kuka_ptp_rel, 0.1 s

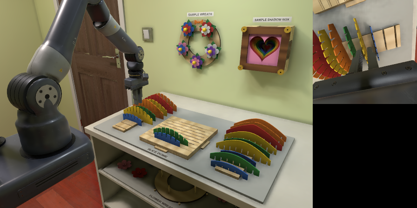R joints -6 45 87 0 48 97, 522 51 118, -1 0 -100, -100 0 1, 14. Torso joints 575. Base. Camera -189 -678 518, 70 61 -38, 64 -77 -5

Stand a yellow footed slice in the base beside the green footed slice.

PTP_REL {A1 -0.74, A2 0.70, A3 -0.58, A4 0.00, A5 -0.12, A6 0.74}
